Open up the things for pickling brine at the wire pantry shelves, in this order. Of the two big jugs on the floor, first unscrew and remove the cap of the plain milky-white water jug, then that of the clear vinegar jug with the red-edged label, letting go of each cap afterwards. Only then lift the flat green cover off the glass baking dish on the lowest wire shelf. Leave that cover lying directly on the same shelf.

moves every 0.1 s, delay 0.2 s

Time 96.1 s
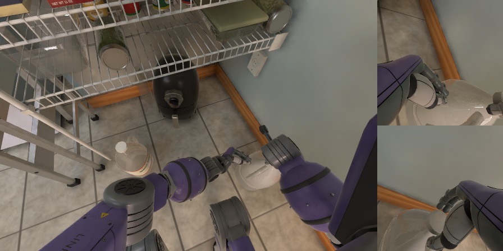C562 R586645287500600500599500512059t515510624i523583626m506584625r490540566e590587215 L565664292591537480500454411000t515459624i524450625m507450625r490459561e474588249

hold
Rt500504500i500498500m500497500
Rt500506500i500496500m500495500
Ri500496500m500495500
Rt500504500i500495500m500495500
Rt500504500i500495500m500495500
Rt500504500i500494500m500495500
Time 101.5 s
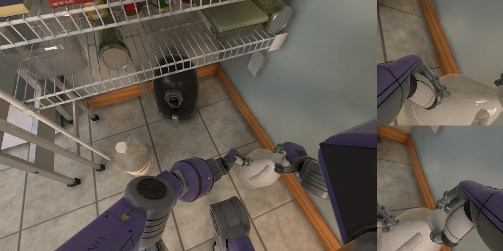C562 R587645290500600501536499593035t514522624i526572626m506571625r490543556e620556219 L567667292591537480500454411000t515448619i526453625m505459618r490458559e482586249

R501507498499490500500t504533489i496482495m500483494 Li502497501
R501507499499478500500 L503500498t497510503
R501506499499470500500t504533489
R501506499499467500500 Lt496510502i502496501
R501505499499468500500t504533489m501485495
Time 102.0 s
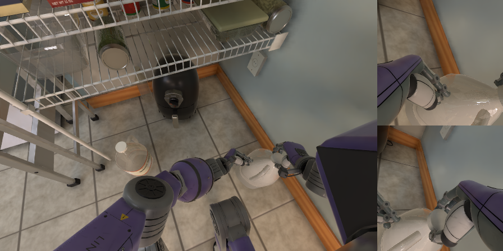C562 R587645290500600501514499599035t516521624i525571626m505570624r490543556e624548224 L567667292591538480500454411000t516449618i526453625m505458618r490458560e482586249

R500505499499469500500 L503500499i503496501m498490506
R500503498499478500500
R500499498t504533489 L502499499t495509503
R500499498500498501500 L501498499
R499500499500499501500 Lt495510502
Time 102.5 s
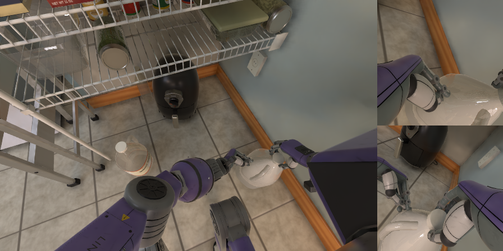C562 R587645290501600500465500594035t518521624i524572626m505570624r490543556e628539232 L567667291591538480500454411000t516450617i526453625m505459618r490458560e482586249

Rt503534489 Lm497489507
Lt494510502
Rt503531490i497483495m500487496 Lm497489507
R499500499t501514497i499492498m500494498 Lt494518504i503494502m497486508r500501506
Rt500499500i501500500m501500500 Lt494517504m497487508
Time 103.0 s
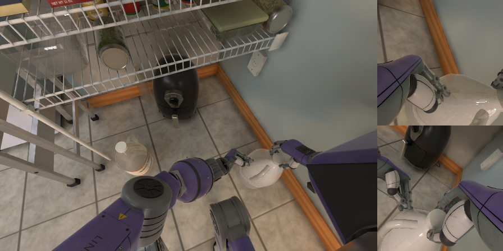C562 R587645290500600500464500593035t520521624i524572626m505569624r490543556e628539232 L567667291591538480500454411000t516450617i526453625m505460618r490458560e481586249

Rt500499500i500501500m501501500 Lt494517504
Rt500498500i500501500m500501500 Lt494514503i501496501
Rt500498500i499502500m500502500 Lt499505502i500498501m501499501
Rt500497500i500503500m500503500 Lt501502501i499499500
Rt498493500i499508500m501510500r500498504 Lt503495499i497504499m501501498r500500499
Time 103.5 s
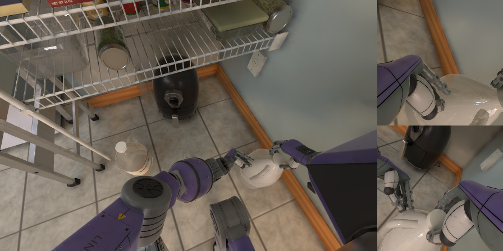C562 R587645290500600500464500593040t519518624i525574626m505572625r490543556e628539232 L567666291591537480500454411005t510468621i528449626m502448625r490459566e481586249

Rt497494500i499506499m501510500r500497506 Lt505479493i495512496m501508494r500500497
Rt497496500m501506500r500498508 Lt506468486i493518492m500514490
R500500500500501500500t497499500m501501500 Lr500500497
R500499501500515500500r500500504 Lt503484492i497509495m499509495r500500497
R500498501500534500500 Lt503491496i502507497m496506497
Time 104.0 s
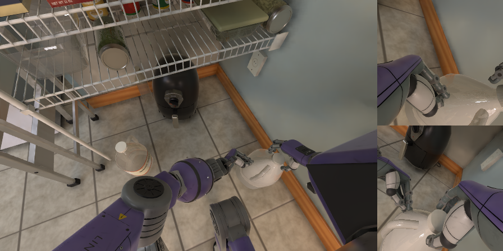C562 R587645290500600500464500593055t517512624i524581625m506582625r490540563e628539232 L568666291591537480500454411000t513456618i521455624m508451622r490459563e481586249

R500499500500545499500e486531469 Lt503498499i505502499m496501500r500500497
R499500500500547499500 Lt502506502i506497501m497497502
R499500500500547500500 Lt501512503i503494502m500495502r500499497
R500500500500546500500e465551479 Lm501496502
R500500500500546499500 Lt501505502i501496502m501499501r500499500
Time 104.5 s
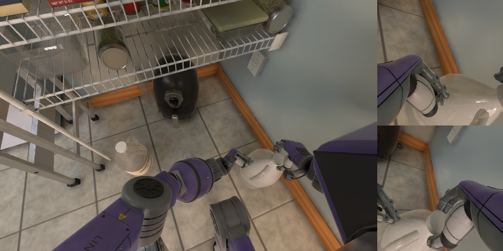C562 R587644290500600500534500594055t515512624i523582625m506582625r490540566e618558216 L567667291591537480500454411000t513459619i524454624m504450624r490459559e481586249

R499500500500547499500e455553496 Lt502486496i498505498m500507496r500500502
R499500500499548499500 Lt504471488i495512494m499514491r500500501
R500500500499546499500 Lt504470486i495515492m499515491r500499499
R499500500500534499500e464531513 Lt503481491i496509495m498508495r500499497
Lt502491496i498505498m497504498
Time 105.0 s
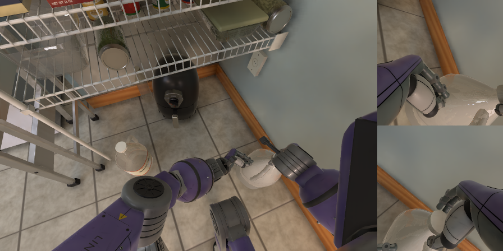C562 R587644290499600500594501533055t515512624i523582625m506582625r490540566e594585215 L567667291591537480500454411000t516457619i525455623m508452622r490458559e481586249

R501501501499503500500 Lt501498499i499502499m497500500r500499498
Lt500507502i499497502m498497502r500499498
Lt500512503i500495502m500495503
Lt500510503r500501501
Lt500504501i501498501m500499501r500502503
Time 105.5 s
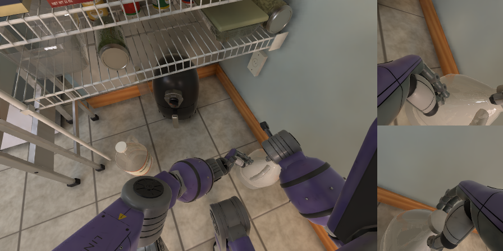C562 R587644290500600499599501511055t515512624i523582625m506582625r490540566e590588217 L567666291591537480500454411000t515459619i524453625m505451623r490456555e481586249

Lt502486495i498506497m500507496r500502504
R501500500 Lt504471487i495513493m499514491r500500502
Lt504471486i495514492m499514491r500499500
Lt503481491i496510495m498508495r500499498
Lt501490495i498507497m497503498r500499498
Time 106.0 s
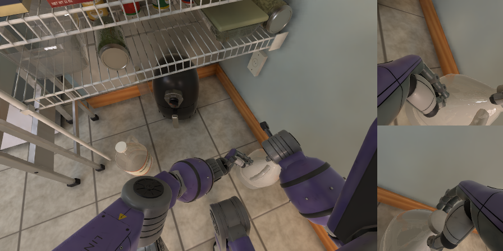C562 R587644290500600499599500512055t515512624i523582625m506582625r490540566e590588217 L567667291591538480500454411000t516457619i524454624m507453622r490458558e481586249

Lt500498499i499503499m498499501r500499498
Rt500504500i500496500m500497500 Lt499507502i499497501m498496503r500499498
Rt500505500i500495500m500495500 Lt499511504i500495502m500494504
Rt500505500i500495500 Lt499509503r500501501
Rt500504500i500496500m500496500 Lt500504501i500498501m500499500r500502503
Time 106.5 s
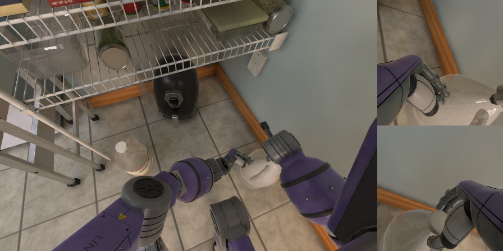C562 R587644290500600499599500512051t515514624i523580625m506580625r490540566e590588217 L567666291591537480500454411000t515460620i524452624m505451624r490456555e481586249

Rt500504500i500496500m500496500 Lt502485495i498507497m500507496r500502504
Rt500504500i500496500m500496500 Lt504471487i495514493m499514491
Rt500504500i500496500m500496500 Lt504471486i495515492m499514491r500499500
Rt500501500i500500501m500499500 Lt503481491i497511494m498509495r500499497
Rt501514497i499494499m500494498r500501499 Lt502489495i500509496m497504498
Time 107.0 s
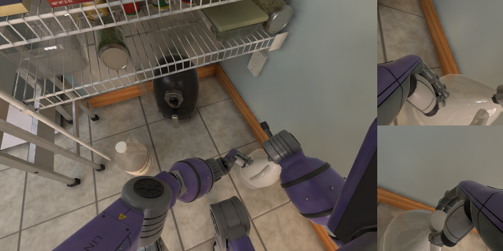C562 R587644290500600499599500512040t515519624i524574625m506574625r490540566e590588217 L568667291591537480500454411000t515457619i522452624m507453622r490458559e481586249

Rt502526493i499488497m500488496r500500497 Lt501497498i503505498m497500500r500499498
Rt503533490i499484496m499484495 Lt500505501i505500501m498496502r500499498
R500503500r500500497 Lt499511503i502497502m500494503
R500505500501499500500t503533489i498483496m500483495r500500497 Lr500500501
R500506500500496500500 Lt501496499i499502499m500502499r500501504
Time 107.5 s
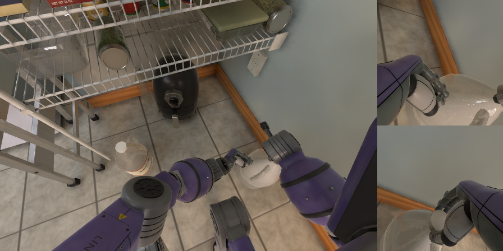C562 R587644290500600499599500512036t515522624i524572625m506573625r490540563e590588217 L567667291591537480500454411000t515460620i524452625m505451624r490457555e481586249

R500507500500489500500r500500497 Lt503478491i497510495m500510494
R500507500500473500500 Lt505468484i495514492m499516490r500501501
R501506500499460500500r500501497e543463491 Lt504477489i497509495m500510494r500499498
R501506499499454500500e548454497 Lt502488495i498504497m500504497
R501507499500453501500e545450502 Lt501498499i499500500m498500500r500499498
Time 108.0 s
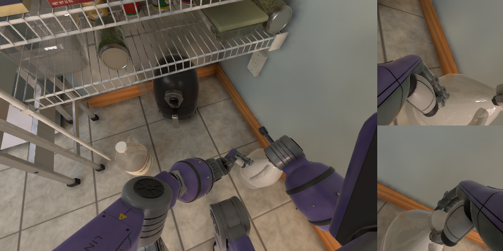C562 R587645290501600500592499540035t515521624i524571625m506572625r490540559e601579214 L568666291591537480500454411000t515457619i523455624m506454622r490458558e481586249

R500507499500454501500r500501499e541450511 Lt500506502i499497502m499497502r500499498
R501506499499454500500e536451520 Lt499511503i500495502m500495503
R501506499499454500500e530454526 Li500497501r500501501
R501506499500453501500m499485495r500501499e523460529 Lt500504501i500499500m500499500r500502503
R501506499500453501500e516468531 Lt502485495i498507497m500507496r500502504
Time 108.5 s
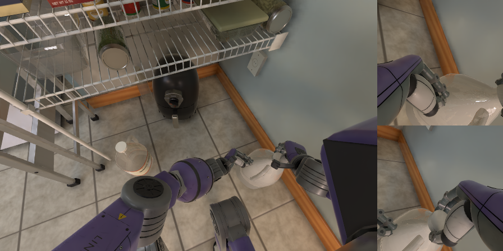C562 R587645291501600500528500596035t515520624i524570625m506571624r490542556e623551222 L567667291591537480500454411000t515464621i524451625m505449625r490456555e481586249

R501505499499459500500 Lt504471487i496514493m499514491
R501501499499477500500 Lt504470485i495514492m499514491r500499500
R501498499500493500500 Lt503480491i498512494m498509495r500499497
Lt503488495i503509496m498505498
Lt501497499i500504499m497500500r500499498
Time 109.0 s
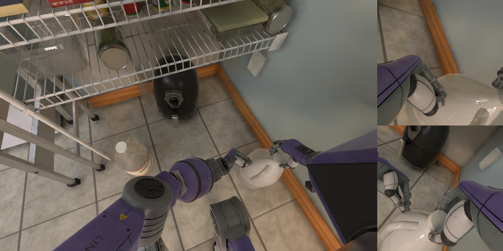C562 R587644290500600500465500594035t516521624i524571625m505572625r490543556e628538233 L568667291591537480500454411000t515457619i520452624m507453622r490457558e481586249

Lt499506501i499498501m498497502r500499498
Lt499510503i500496502m500495503
Rt501523494i498489497m500489496 Lm500496502r500501501
Rt500505499i500497499m500497499 Lt501496499i499503499m500502498r500502504
Rt500499500i500501500m500501500 Lt503479491i496511494m499511493
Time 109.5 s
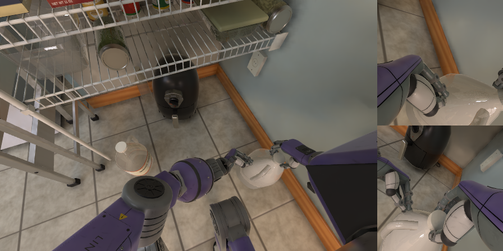C562 R587644290500600500464500593035t516521624i524571625m505572625r490543556e628538232 L567667291591537480500454411000t515464621i524451625m505449625r490456554e481586249

Rt500499500i500501500m500501500 Lt504468484i495516491m499515490r500500502
Rt500499500i500502500m500502500 Lt504475487m500511493r500499499
Rt500498500i500502500m500502500 Lt503487493i498510495m501504498r500499498
Rt500493500i500506500m500507500r500499503 Lt501495497i500507497m499501500r500499498
Rt499493500i500507500m500507500r500499505 Lt499504501i500502500m499497502r500499498
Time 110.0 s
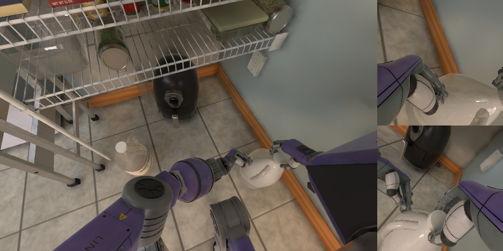C562 R587644290500600500464500593041t516519624i524574625m505575625r490543556e628538232 L568667291591537480500454411000t516455619i522451625m506455621r490457557e481586249

Rt499495500m501505500r500499506 Lt498513504i500497502m501493504r500499498
Rr500499506 Lr500500499
R500500501500506500500t499500500r500499505 Lr500501502
R500500501500524500500 Lt501494498i499503499m500503499r500502504
R501500501500540500500r500499502e490525474 Lt503478491i496510495m499511494
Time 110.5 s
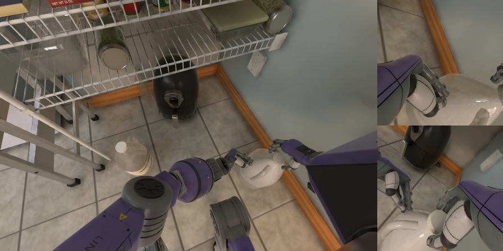C562 R587644290501600500465500594055t515512624i524581625m506582625r490541563e628539232 L567667291591537480500454411001t514466622i525450626m505449625r490456555e481586249

R500499500500546500500 Lt505468484i494516491m499515490r500500501
R500500499500547500500e477543471 Lt504475487m501511492r500499499
R499500499500547500500 Lt502487494i497509496m501505497r500499498
R499500500500547500500e463554482 Lt500496498i499505498m500502499r500499498
R499500500500547499500 Lt499504501i500501500m501498501r500499498
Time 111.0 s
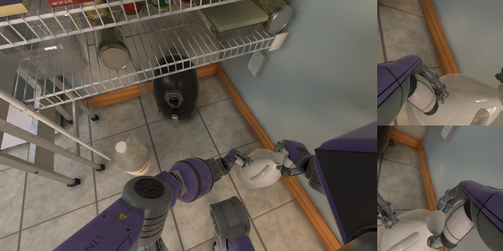C562 R588644290500600500542500591055t515512624i524581625m506582625r490540566e617559217 L568667291591538480500454411000t515454618i523453624m505455621r490457557e481586249

R500501500500547499500e454553500 Lt499513504i501497502m502494504r500499498
R500501500499547499500 Lm501494503r500500499
R500500501499541499500 Lr500501502
R499500501500523500500 Lt500495498i499503499m500502498r500502504
Lt503478491i497510495m499510494
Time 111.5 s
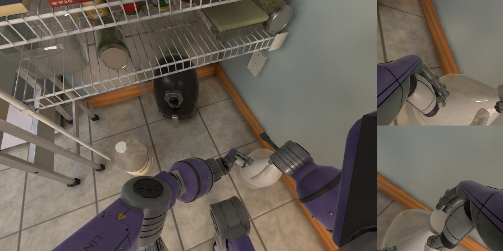C562 R587644290500600500597500524054t515512624i524581625m506582625r490540566e593586217 L567666291591537480500454411000t514465622i525451625m505450625r490456555e481586249

R501500500 Lt505468484i495515491m499515490r500500501
Lt504475487i496512493m500512492r500499498
Rt500504500i499496500m500496500 Lt502487494i497507497m501506497
Rt500505500i499495500m500495500 Lt501496498i501506498m500503499r500499498
Rt500505500i500495500m500495500 Lt500504500i503503499m500499501r500499498
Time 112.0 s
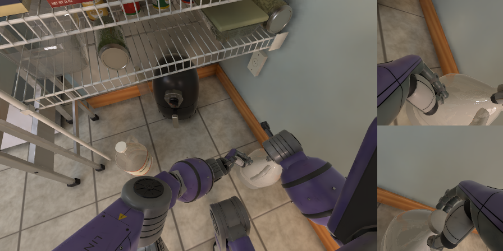C562 R587644290500600500599500512054t515512624i524581625m506581625r490540566e591587217 L568666291591537480500454411000t515455618i520451624m505454622r490457557e481586249

Rt500504500i500495500m500495500 Lt498512503i502497501m500495503r500499498
Rt500504500i500495500m500495500 Lt498512503r500500499
Rt500504500i500495500m500498500 Lr500502502
Rt500504500i500501500m500501500 Lt501494499i499502500m500503499r500502504
Rt500501500i500498500m500498500 Lt503478492i497510496m499510494
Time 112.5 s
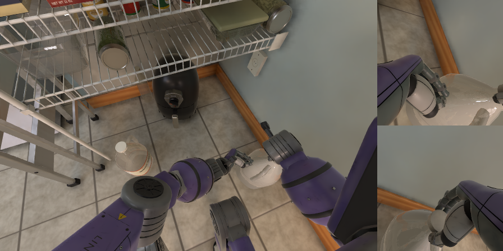C562 R587644290500600500599500512040t515519624i524574626m506575625r490540566e591587217 L567666291591537480500454411001t514466621i525451625m505450625r490456555e481586249

Rt501514497i499492498m500491498r500501498 Lt505468485i495516492m499515490r500500501
Rt502526493i498485497m500485496r500500497 Lt504476488i495513493m500511492r500499499
R500501500t503533489i498482495m499483494r500500497 Lt502488494i497508496m501505497r500499498
R500503500r500500497e502499502 Lt501496498i501506498m499502499r500499498
R500505500500499500500t503533489i498482495m500482494r500500497 Lt499504501i501502500m500498501r500499498
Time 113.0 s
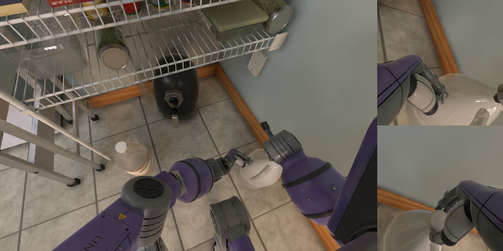C562 R587644290500600500599500512036t515522624i524572625m506573625r490540564e591587217 L568667291591537480500454411000t515455618i522452625m506455622r490457557e481586249

R500506499499497500500r500500497 Lt499513503i501497501m501494503r500499498
R500507499499489500500r500500497 Li501497501m501494503r500500499
R500507500500473500500 Lr500501502
R500507499500460500500i498483496m499483495r500501498e542462491 Lt501494499i500501500m500503499r500502504
R500507499499454500500 Lt503478492i497510495m499511494
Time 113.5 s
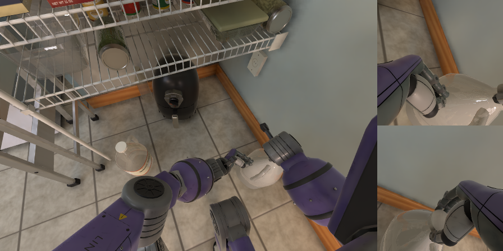C562 R588644291500600500597500524035t515521624i524571625m506572625r490540559e597583216 L568667291591537480500454411000t514466621i524452625m505449625r490456555e481586249

R500507499499453501500 Lt505468485i495516491m499516490r500500501
R501506499500453501500r500501498e541448511 Lt504476488i495512493m501511492r500499498
R501507499500454501500e535450520 Lt502488495i497508497m501505497
R501507499499453500500e528455526 Lt501496498i501506498m500502499r500499498
R501506499500453500500e521461528 Lt499505501i501502500m501498501r500499498
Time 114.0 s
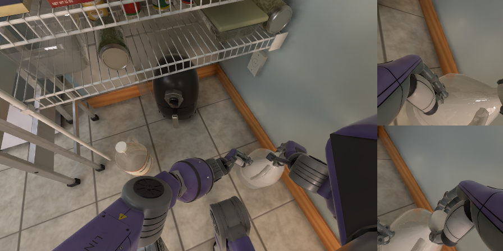C562 R587644291500600500545499589035t515520624i524570625m505571625r490542556e621555220 L568666291591537480500454411000t515454618i522451625m505455622r490457557e481586249

R501506499500454501500 Lt499513503i501497501m502494503r500499498
R501505498499459500500 Lt498513503i501496501r500500499
R501501498499476500500 Lr500501502
R501498499 Lt500495499i499503499m500502499r500502504
R501495500 Lt503478492i496510495m499510494
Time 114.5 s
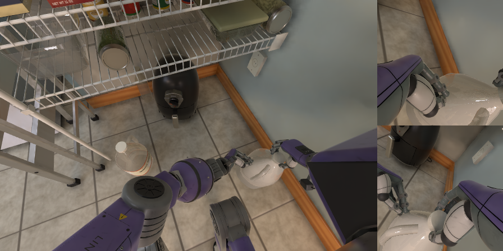C562 R587644290500600500467500594035t515521624i524570625m505571625r490542556e629538234 L568667291591537480500454411000t514465621i525450625m505450624r490456555e481586249

R500493500 Lt505468485i494516492m499515490r500500501
Lt504476488m500512493r500499499
Lt502488494i498508496m501505497r500499498
Lt500496498i499505498m499502499r500499498
Lt499504501i500500501m500498501r500499498
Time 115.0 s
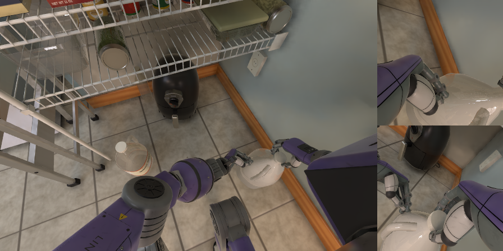C562 R587642290500600499465501594035t515521624i524571625m505572625r490542556e629536234 L568667291591537480500454411000t516455618i523453624m506455622r490457557e481586249

R500496500 L497499500t499508502i500498501m502496502
R499486500501499500500 L489495501t498512503i501493502m501491503r500501502
R492476501502497502500 L477491503501500500500t498517504i502484503m500482504r500503506
R476473505506492508500 L464486503506500500500t498518503i500479502m501480502r500503510
R461474508509487513500 L454482503511500500500t500512502i499487500m501485501r500502507
